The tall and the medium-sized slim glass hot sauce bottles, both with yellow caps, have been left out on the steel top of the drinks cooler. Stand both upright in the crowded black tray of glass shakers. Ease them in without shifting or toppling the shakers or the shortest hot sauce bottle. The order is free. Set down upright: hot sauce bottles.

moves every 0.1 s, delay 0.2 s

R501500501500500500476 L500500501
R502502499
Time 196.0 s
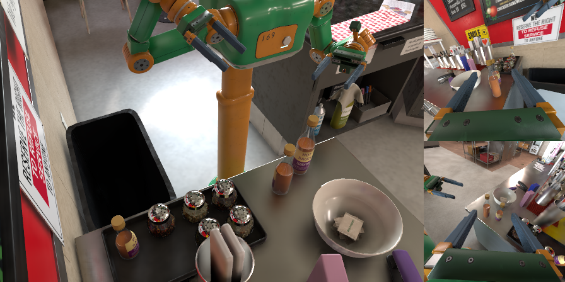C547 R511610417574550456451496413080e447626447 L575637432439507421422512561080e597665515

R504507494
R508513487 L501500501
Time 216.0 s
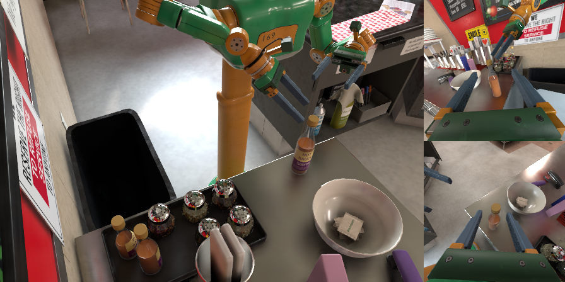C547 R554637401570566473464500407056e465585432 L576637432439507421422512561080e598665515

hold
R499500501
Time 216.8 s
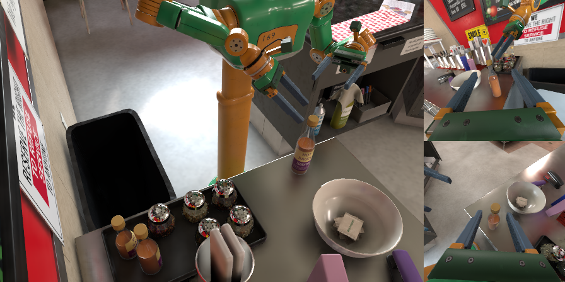C547 R554638401570566473464500407056e465585432 L576637432439507421422512561080e598665515

R513512494
R516514492e523495487
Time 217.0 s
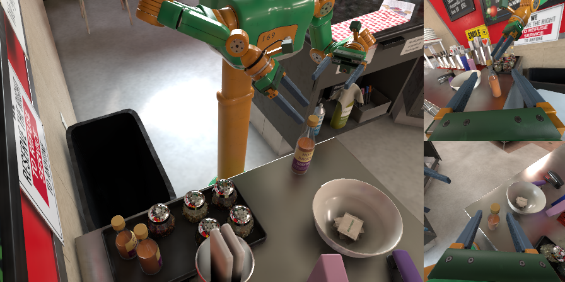C547 R555638401570566473464500407056e465585432 L575637432439507421422512561080e598665515

R517515493e520502484
R515514495
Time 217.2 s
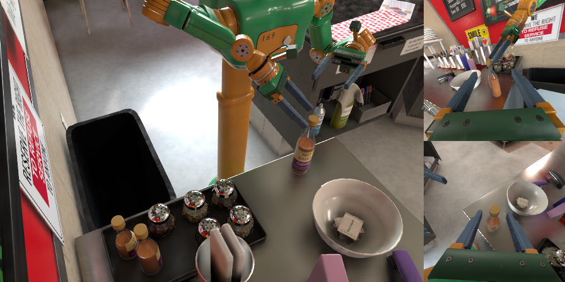C547 R558641399570566473464500407056e470583430 L576637432439507421422512561080e598665516

R511510497
R507506498
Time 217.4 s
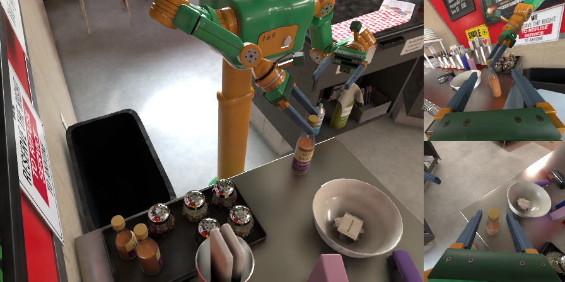C547 R562645397570566473464500407056e474583427 L576637432439507421422511561080e598665516

R503503500
R501501501
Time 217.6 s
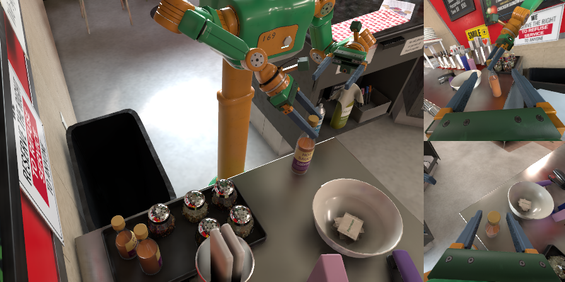C547 R564647396570566473464500407056e477584424 L576637432439507421422511561080e598665516

hold
hold
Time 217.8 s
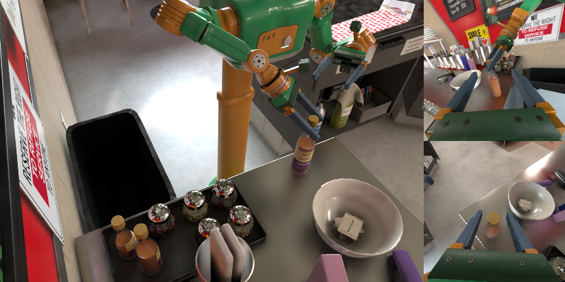C547 R565647396570566473464500407056e478585423 L576637432439507421422512561080e597665516

R499500501500500500460
R499500501500500500460
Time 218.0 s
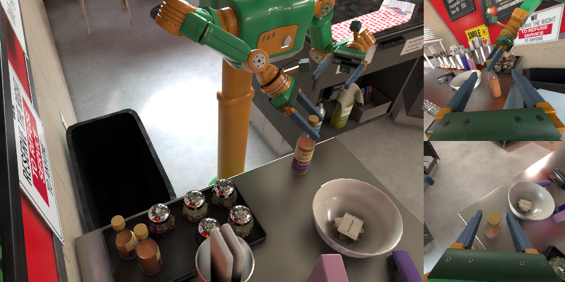C547 R565647396570566473464500407056e478585423 L576637432439507421422512561080e598665516

R500500501500500500460
hold
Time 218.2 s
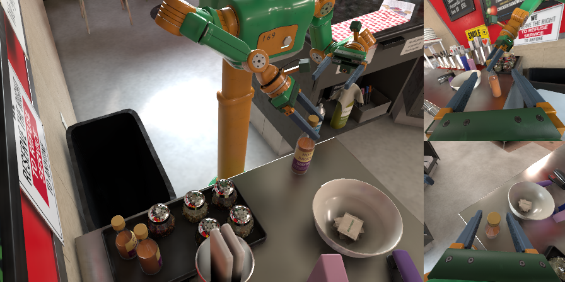C547 R564647396570566473464500407056e478585423 L576637432439507421422512561080e598665516

hold
hold
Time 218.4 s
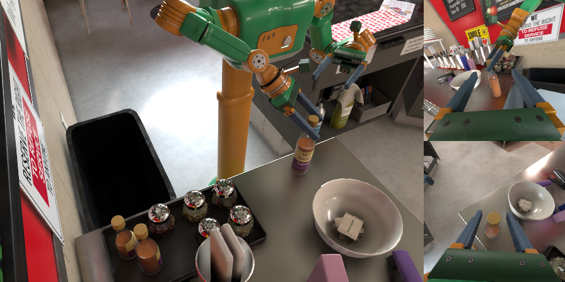C547 R565647396570566473464500407056e478585423 L576637432439507421422512561080e598665516

R499500501500500500465
hold
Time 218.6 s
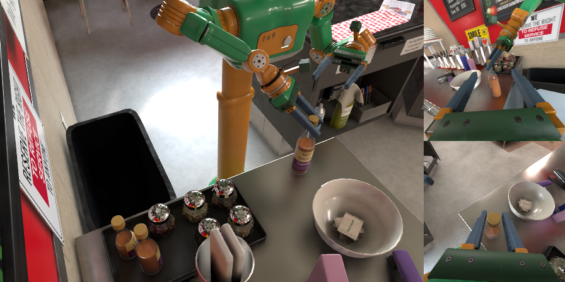C547 R565647396570566473464500407026e478585423 L576637432439507421422512561080e598665516

hold
hold
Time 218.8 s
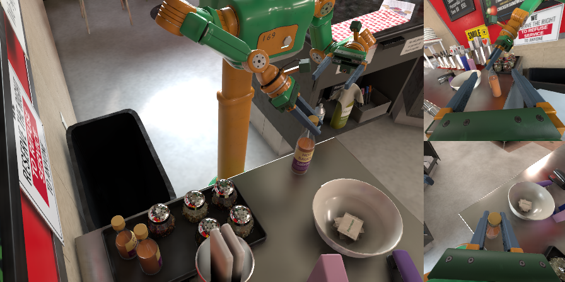C547 R565647396570566473464500407025e478585423 L576637432439507421422512561080e598665516

R499494501e499498502
R499486501e497497504
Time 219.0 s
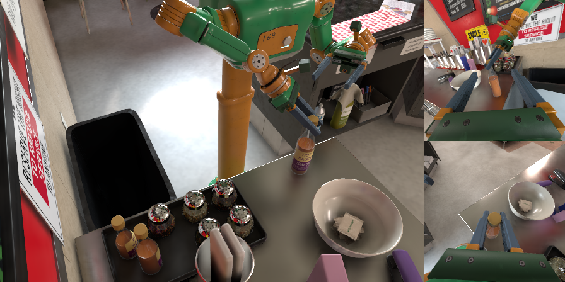C547 R565647396570566473464500407025e478585423 L576637432439507421422512561080e598665516

R500473500499501500500e494493508
R498462499499502499500
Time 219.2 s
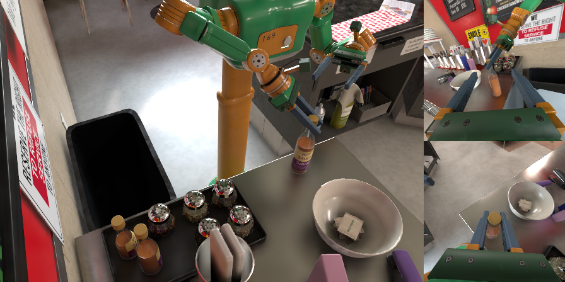C547 R564646396570566473464500407025e478585424 L576637432439507421422511562080e598665516

R492453494499505499500
R485451488499508499500
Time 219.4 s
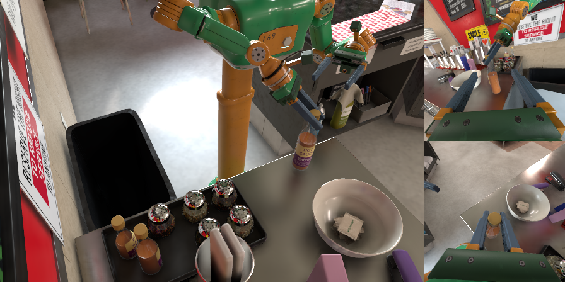C547 R564640396569567473463500407025e477583425 L576637432439507421422511562080e598665516

R475458479499512499500
R466468471499516499500
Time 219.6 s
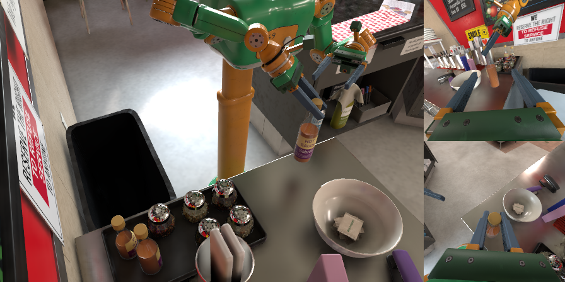C547 R562630394568567470460500408025e474582428 L576637432439507421422512562080e598665516

R458480465500518500500
R455489463500518500500
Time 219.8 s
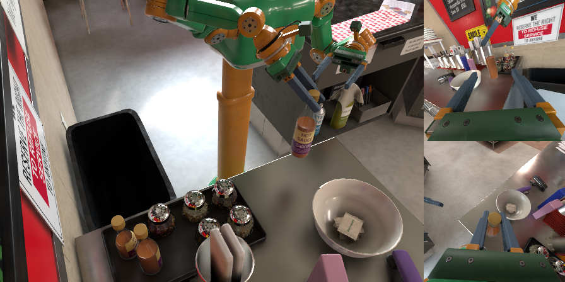C547 R557622390566566464452500412025e471582430 L576637432439507421422512562080e598665516

R453495462499518500500
R452498463499518500500
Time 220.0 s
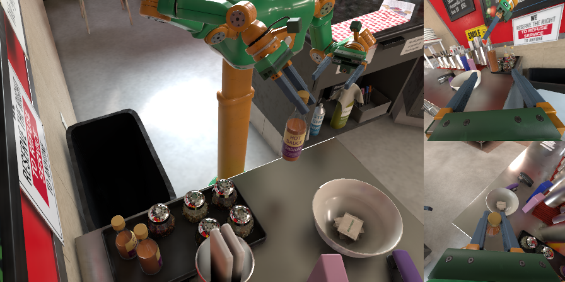C547 R548618382561567457442501419025e467583433 L576637432439507421422511562080e598665516

R452499463499519500500
R453499463499519500500
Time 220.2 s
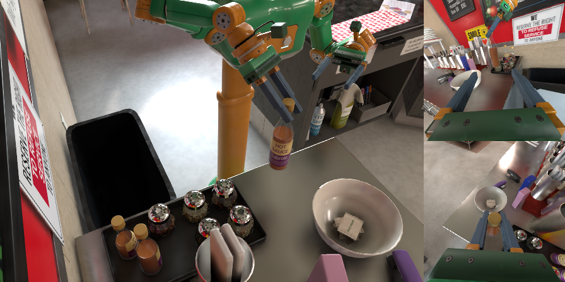C547 R538618374555566450432501426025e464585434 L576637432439507421422512562080e598665516

R453499464499519501500
R452500464500519501500
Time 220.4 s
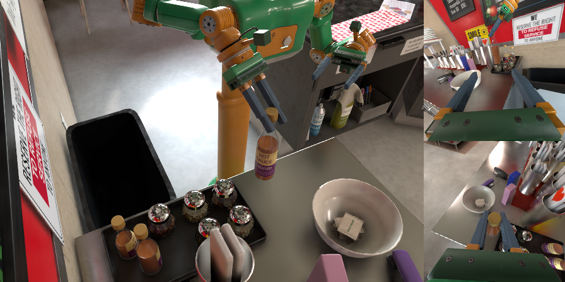C547 R528618367549566443423501436025e462587435 L575637432439507421422512562080e598665516

R451500464500519501500
R451499464499518500500
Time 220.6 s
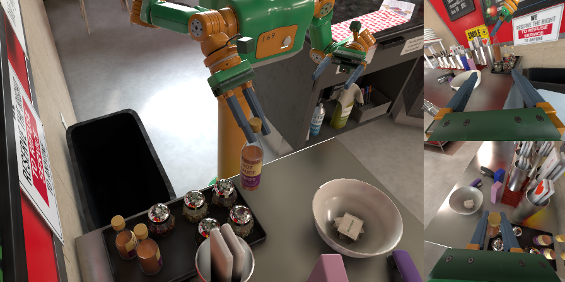C547 R519618359541566437416501446025e461588435 L575637432439507421422512562080e598665516

R451498464499519501500
R451498464499519501500
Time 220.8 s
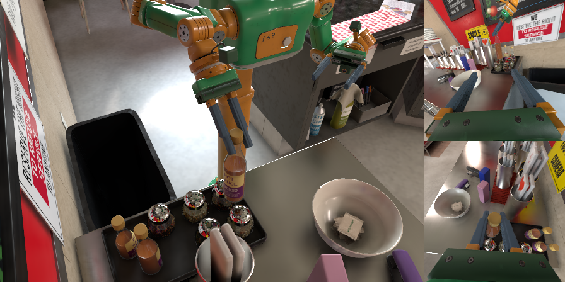C547 R509618351533567433410501456025e461588434 L575637432439507421422512561080e598665516

R453499466499516501500
R456499468498513501500
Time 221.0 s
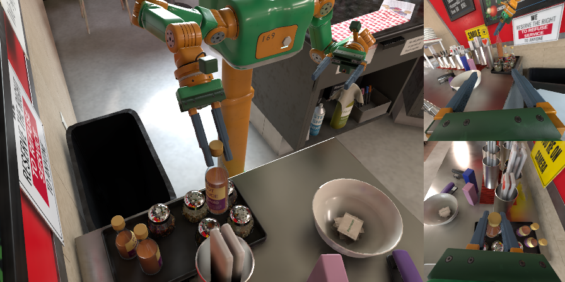C547 R499618344525567430405501468025e462588433 L575637432439507421422512561080e598665516

R462501473498510501500
R470503479
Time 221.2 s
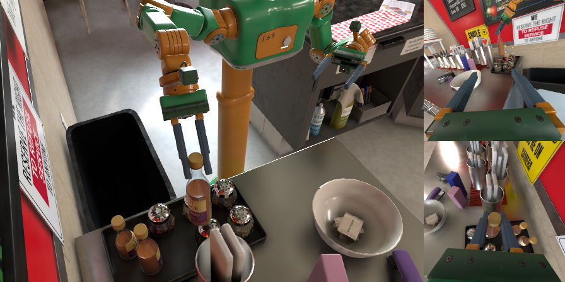C547 R489618337518567428403501477025e465588430 L575637432439507421422512561080e598665516

R480506488499503501500
R488506494
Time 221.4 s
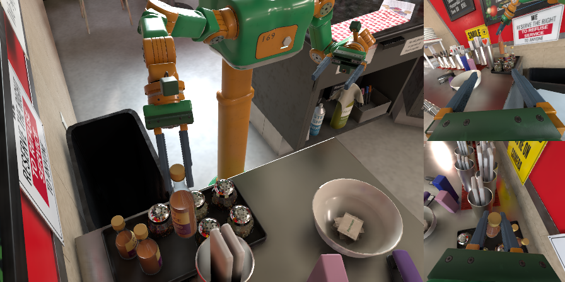C547 R482619331514566426402501482025e468589426 L575637431439507421422512561080e598665516

R495504499
hold
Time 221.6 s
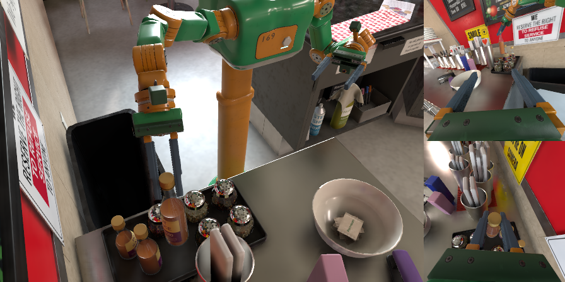C547 R479621328513566426401501483025e470591424 L575637431439507421422512561080e598665516

R500499503
hold
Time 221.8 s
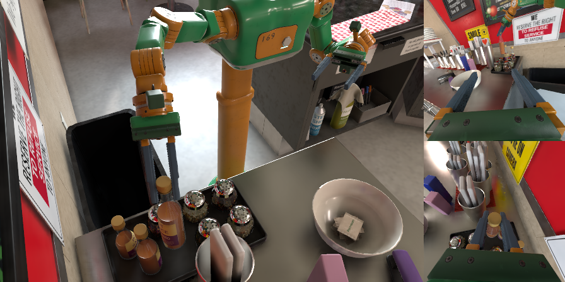C547 R478621328512566426401500484025e471592423 L575637432439507421422512561080e598665516

hold
hold
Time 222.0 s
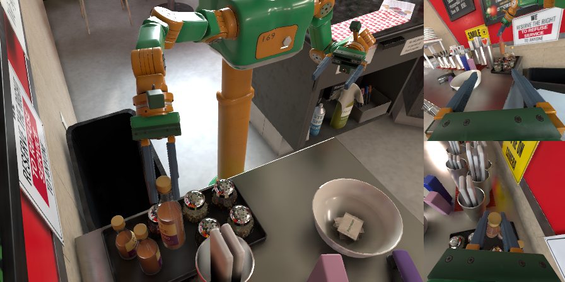C547 R478621328512566426401500484025e471592423 L575637432439507421422512561080e598665516

hold
R502498503
